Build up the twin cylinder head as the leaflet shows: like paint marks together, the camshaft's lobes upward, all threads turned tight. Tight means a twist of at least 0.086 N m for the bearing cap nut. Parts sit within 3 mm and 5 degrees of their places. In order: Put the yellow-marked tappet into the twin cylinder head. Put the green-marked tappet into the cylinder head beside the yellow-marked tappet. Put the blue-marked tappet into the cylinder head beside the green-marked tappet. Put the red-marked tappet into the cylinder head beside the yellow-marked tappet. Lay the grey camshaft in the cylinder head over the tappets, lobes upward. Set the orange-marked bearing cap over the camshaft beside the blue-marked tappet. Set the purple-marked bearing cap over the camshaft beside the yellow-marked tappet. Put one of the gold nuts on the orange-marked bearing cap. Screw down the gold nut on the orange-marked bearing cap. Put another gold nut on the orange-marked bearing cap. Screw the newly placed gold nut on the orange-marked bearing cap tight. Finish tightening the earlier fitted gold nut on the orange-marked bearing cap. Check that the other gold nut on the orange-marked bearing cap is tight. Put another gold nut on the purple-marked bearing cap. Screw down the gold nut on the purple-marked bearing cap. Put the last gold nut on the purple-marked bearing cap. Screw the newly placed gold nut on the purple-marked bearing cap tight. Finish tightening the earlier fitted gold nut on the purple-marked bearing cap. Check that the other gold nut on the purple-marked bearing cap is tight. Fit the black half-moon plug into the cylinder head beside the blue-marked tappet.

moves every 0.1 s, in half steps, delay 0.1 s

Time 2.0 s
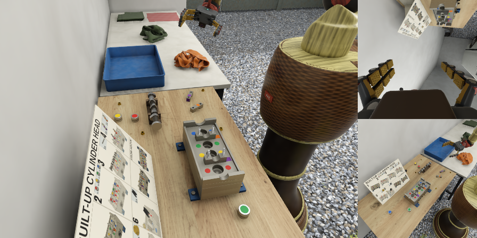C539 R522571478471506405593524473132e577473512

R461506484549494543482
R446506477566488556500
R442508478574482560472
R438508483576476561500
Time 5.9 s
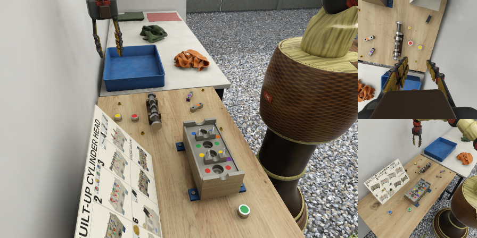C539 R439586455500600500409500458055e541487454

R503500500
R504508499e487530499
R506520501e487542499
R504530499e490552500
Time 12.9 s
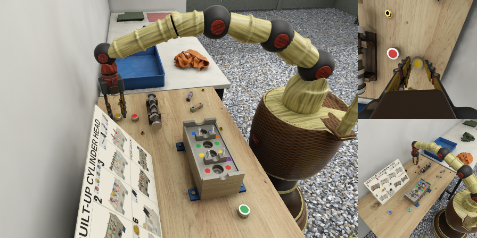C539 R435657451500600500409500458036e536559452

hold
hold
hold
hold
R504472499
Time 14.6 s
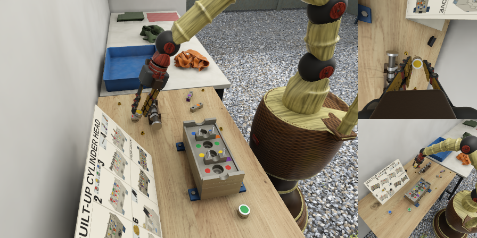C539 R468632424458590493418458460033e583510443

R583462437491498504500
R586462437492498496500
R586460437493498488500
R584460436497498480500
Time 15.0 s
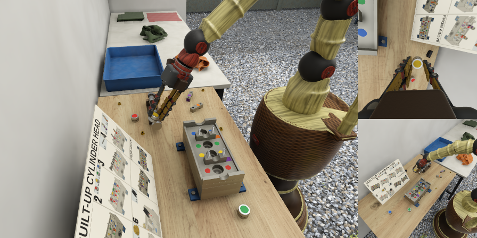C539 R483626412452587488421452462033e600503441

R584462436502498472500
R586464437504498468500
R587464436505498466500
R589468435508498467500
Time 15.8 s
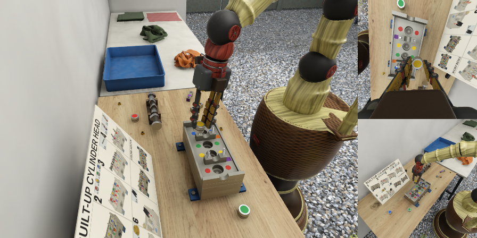C539 R522613382489599495409488459033e609498434

R535508477505500486500
R522516486503500490500
R509516496
R503510500
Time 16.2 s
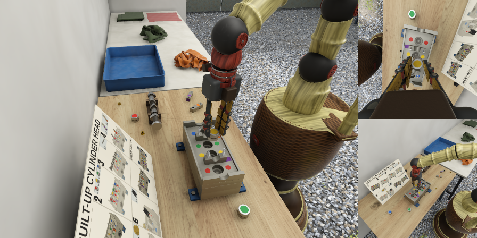C539 R529615376499600500409499459033e607499430

R502504503
hold
hold
hold
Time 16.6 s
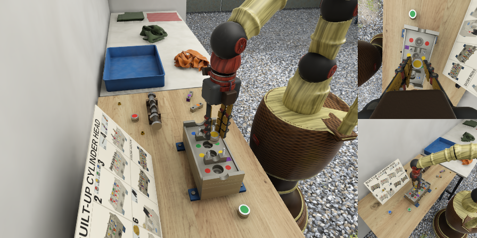C539 R530617376500600500409500459033e606500430

hold
hold
hold
R501496504
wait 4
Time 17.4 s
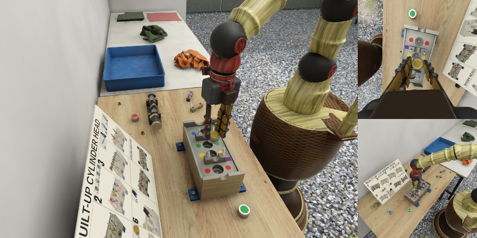C539 R530617377500600500409500459033e606500430

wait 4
R506514508
R509532513
R508546511
R502546506
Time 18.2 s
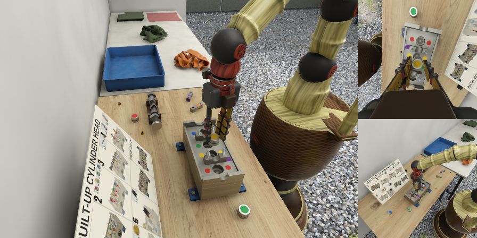C539 R530622378500600500409500459033e606500429

R502548503
R502544503
R502534503
R502522503
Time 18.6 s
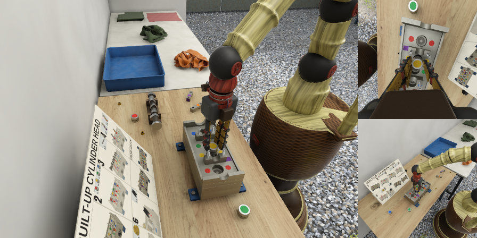C539 R530632378500600500409500459033e602503427

R502516503
R501514502
R502516503
R502512503
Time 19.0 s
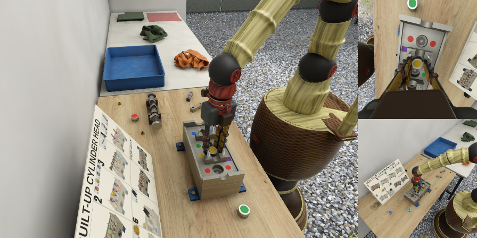C539 R530637378500600499409499459033e600505426

R502506503
hold
hold
R502496503500500500512
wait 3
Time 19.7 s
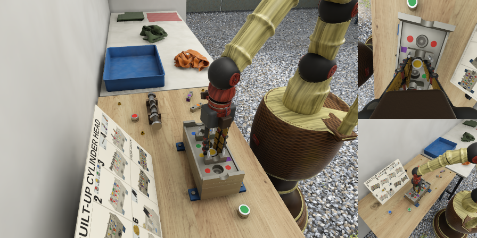C539 R530639378500600499409500459033e599505425

hold
hold
hold
hold
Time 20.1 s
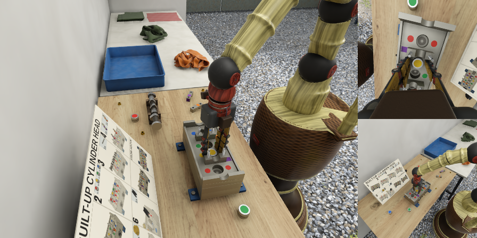C539 R531639378500600499409500459045e599505425

R501494502
R501472502
R501446502
R503418500
R506406495498502501503
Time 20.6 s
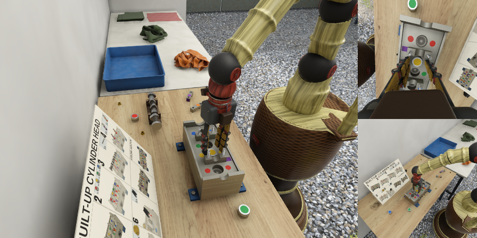C539 R530634378500600499409500459045e601504426

R516418471493510508500
R527442446488520514506
R538472430483526515500
R541492423481526514506
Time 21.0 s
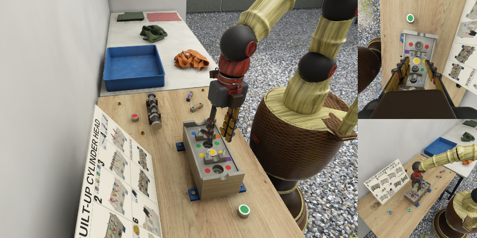C539 R533618372494600495406493466048e611498431

R544512418485528506500
R546522414492530496500
R545536415502530486500
R542548422509528481500
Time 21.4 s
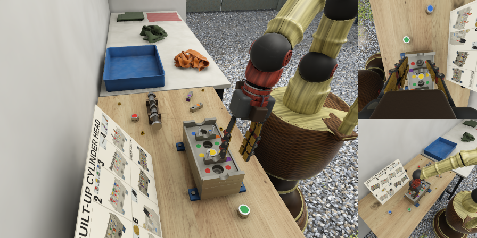C539 R542619354487598488402485487054e615499427

R539564432513526481500
R536572444513522483500
R524572468507514490500
R512564489502506496500
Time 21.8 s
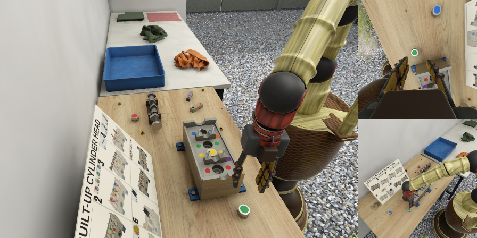C539 R550632339498600499400498506054e606507410

R506550501
R502538503
R502526503
R501518502
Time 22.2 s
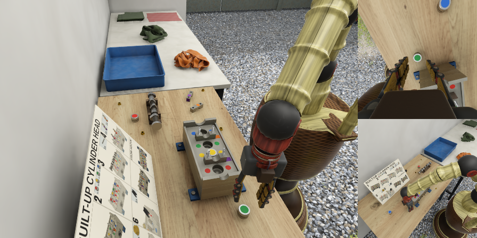C539 R551644337500600500400500509054e602512404

R501508502
hold
hold
hold
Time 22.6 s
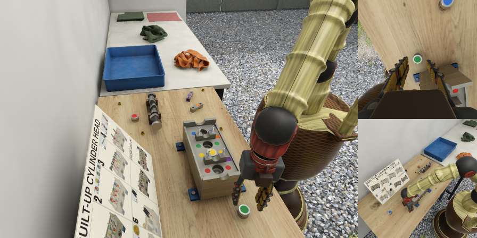C539 R551647337500600500400500508054e602513403

hold
R501516502500500500497
R500536500500500500496
R501546502
R501538502
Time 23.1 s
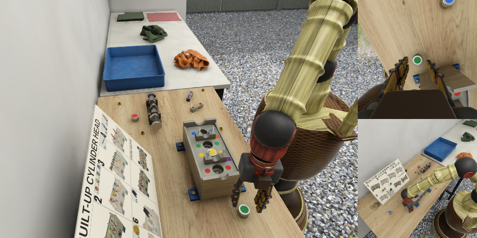C539 R551651337500600500400500508054e600515401

R502520503
hold
hold
R502496503500500500460
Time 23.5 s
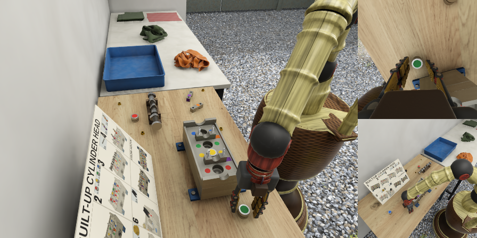C539 R551657337500600500400500508050e599518399

R501498502500500500460
R501496502500500500460
R501496502500500500460
hold
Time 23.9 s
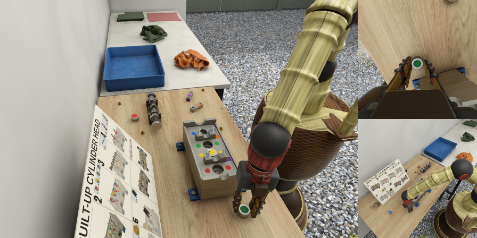C539 R551657337500600500400500508034e599518399

hold
hold
hold
R502472503
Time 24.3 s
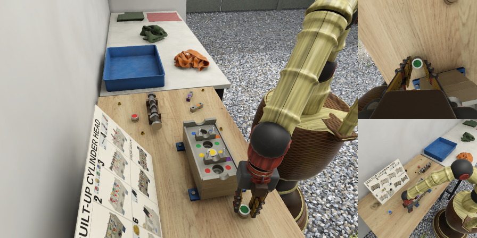C539 R551657337500600500400500508033e599518399

R502446503498500501500
R499416508497500502500
R495402516497500502500
R487396529494500505500
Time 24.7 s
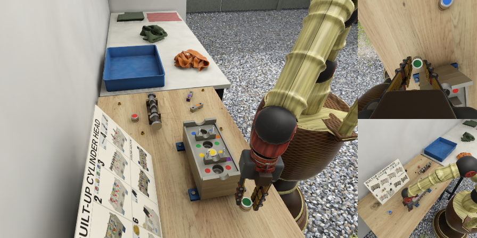C539 R551645338499600498400499508033e602513404

R481400541491500509500
R476404552488500511500
R473412562488500514500
R468430575487500517500
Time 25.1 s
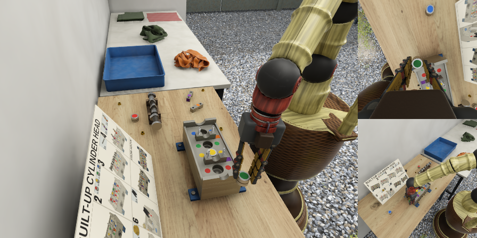C539 R547625347492599491401493509033e610503418

R462448587489500515500
R460464594497500510500
R456472596506502501500
R456484599515502489500
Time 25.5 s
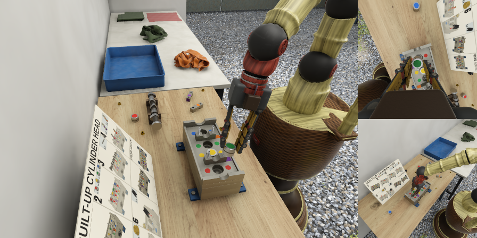C539 R539615365484598485402485509033e619496434

R458498598520500483500
R463518592520500480500
R471534578517500483500
R482548550512500489500
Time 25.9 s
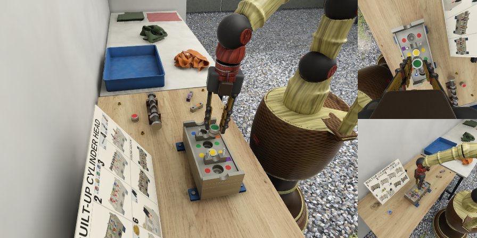C539 R530616385496600496400497508033e613497435

R495552521
R502546503502500499500
R503536500
R502526503
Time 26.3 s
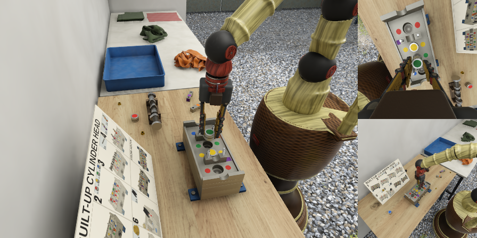C539 R529627389500600500400500508033e605500433

R502518503
R501506502
hold
hold
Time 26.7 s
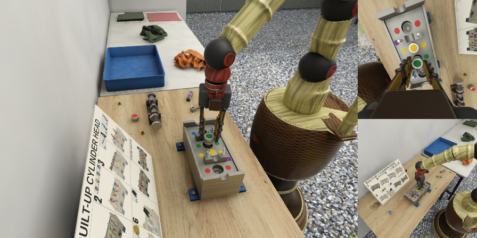C539 R529631389500600500400500508033e603502432

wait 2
R500508503
R500520503
R501522502
R501514502
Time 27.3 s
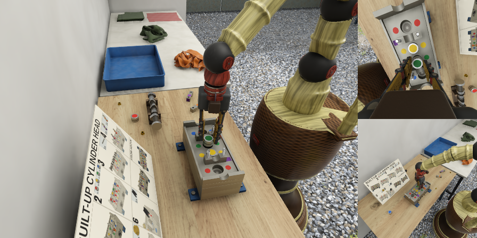C539 R528634389500600500400500508033e602502431

R502512503
R502514503
R502516503
R501512502
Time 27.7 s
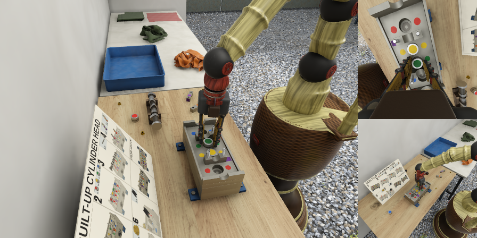C539 R528638389500600500400500508033e600504430

R501504502
hold
hold
R502496503500500500512
hold
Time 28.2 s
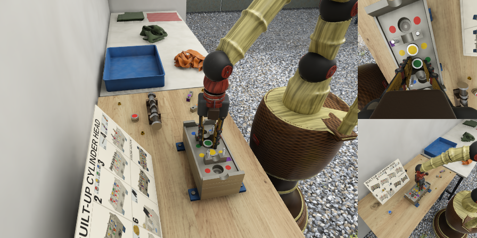C539 R528639389500600500400500508033e599504430

hold
hold
hold
hold
hold
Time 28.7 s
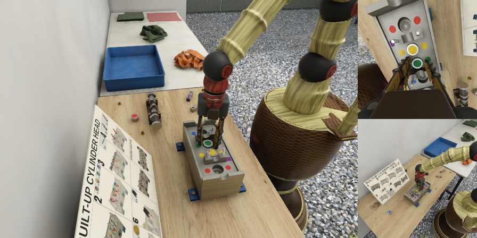C539 R528639389500600500400500508045e599504430

hold
R501484502
R501460502
R500432497500500503500
R503412490498498504500
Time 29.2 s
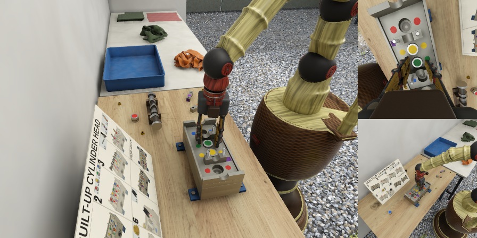C539 R528636389500600500400500508045e601503430

R501418464494494509503
R497444428487488517500
R496474399483484525505
R496488389480482527500
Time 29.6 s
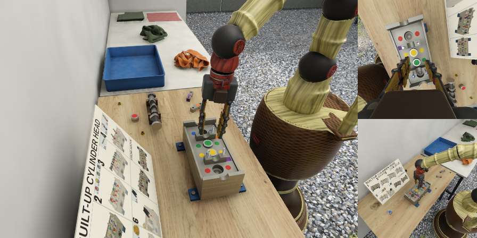C539 R528620381493600495400493504045e609499433

R499500390479482525506
R498514392479482525500
R499526394481482521500
R499534394485482516500
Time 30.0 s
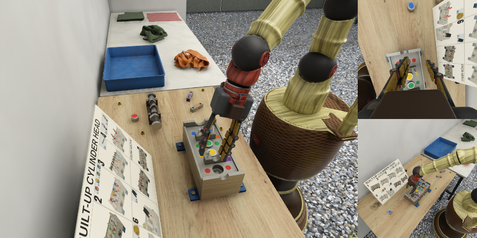C539 R527621357476595480404474493051e611500428

R499540397493482508503
R500544398505482496500
R501546400513484488500
R501548400520484483500
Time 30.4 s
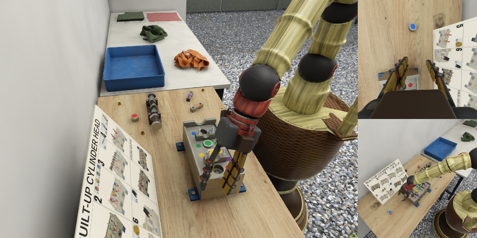C539 R526628337473592473407468484054e604507416

R501548403521482482500
R502544404521482482500
R503538416519486486500
R502530432515488489500
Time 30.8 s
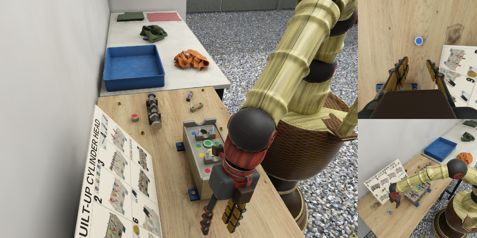C539 R525639315488598486406484469054e592522394

R503522450511490492500
R503516463507494492500
R502512472505496494500
R500508480505496496500
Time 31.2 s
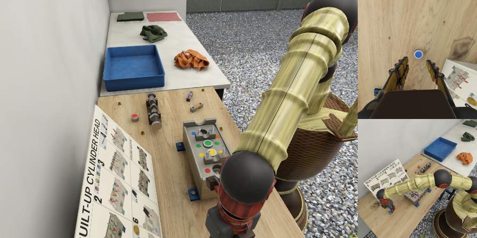C539 R526645301497600497409496460054e586537381

R501502487
hold
hold
hold
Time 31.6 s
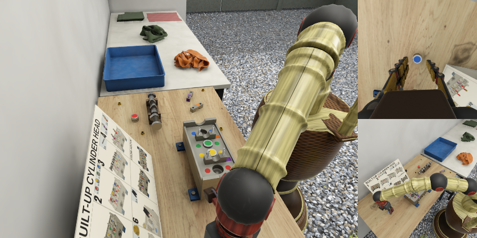C539 R525647297500600500409500458054e584541377

hold
hold
R503516500499500498496
R504534502
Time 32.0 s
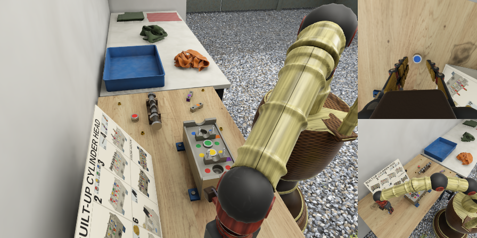C539 R525647297500600500409500458054e584541377

R502544503
R501534502
R502518503
hold
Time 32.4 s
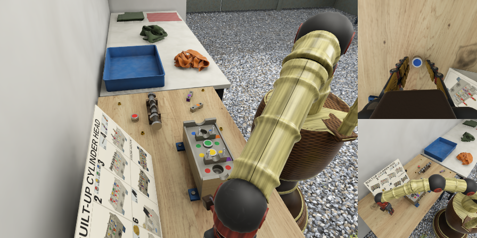C539 R525656297500600500409500458050e583545376

R502494503
R502496503500500500460
R501498502500500500460
R501496502500500500460
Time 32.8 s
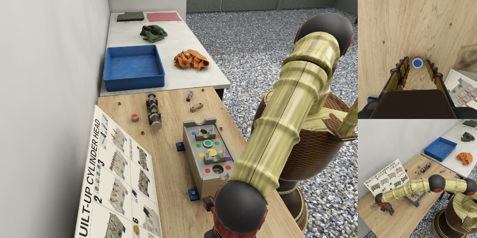C539 R526656297500600500409500458047e583545376

R501494502500500500460
R502494503
hold
hold
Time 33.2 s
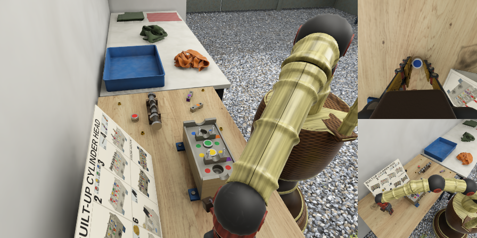C539 R526657297501600500409500458034e583546375

hold
R502472503
R501448509498500501500
R500426530492500506500
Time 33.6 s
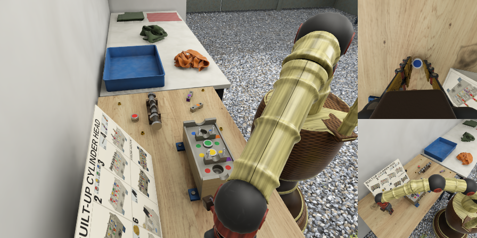C539 R526654297500600500409500458033e583545376

R501424556488500511500
R499426577483500515500
R501436589482500516500
R498442593480500517500
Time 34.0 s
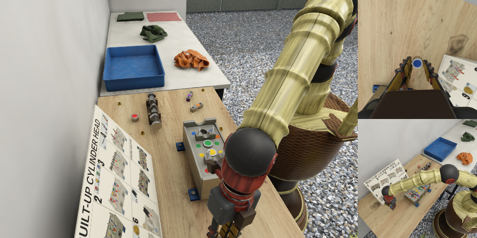C539 R525639309491599489410488458033e589527389

R499442590481500519500
R497442591484500519500
R498442593485500521500
R500444594485500521500
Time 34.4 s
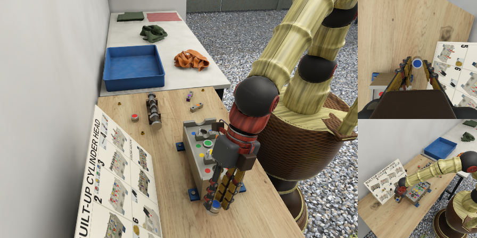C539 R525628328478594475413469461033e600510409

R501446596487502519500
R499450597493502515500
R498454598501502509500
R499460600512502499500
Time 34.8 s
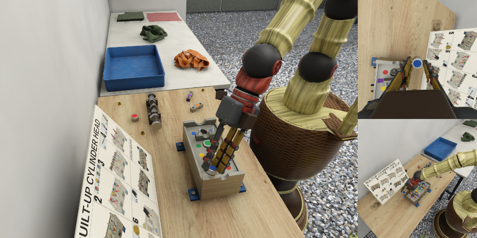C539 R525618349465588468418455465033e613501428

R500468604517502490500
R499478607523502483500
R500488609525502479500
R500494609523502478500
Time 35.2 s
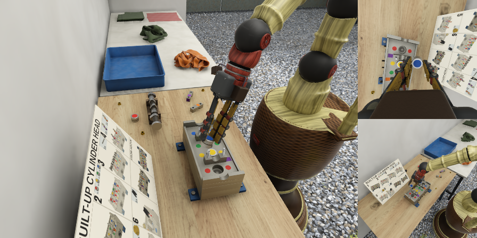C539 R525612371472594479414466461033e619497437

R501498610524500475500
R501498610523500473500
R502504608520500473500
R501526589515502477500
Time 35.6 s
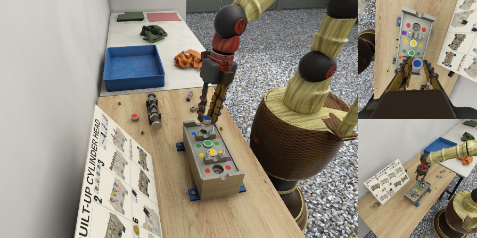C539 R525612394490599493410488458033e616496440

R501548566510502483500
R502556536507500490500
R502552513
R503542500
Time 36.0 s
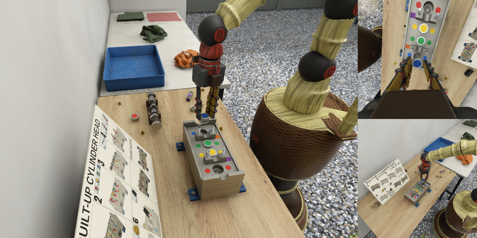C539 R525622405501600500409501458033e608498440

R503534500
R501522502
R502516503
R502508503
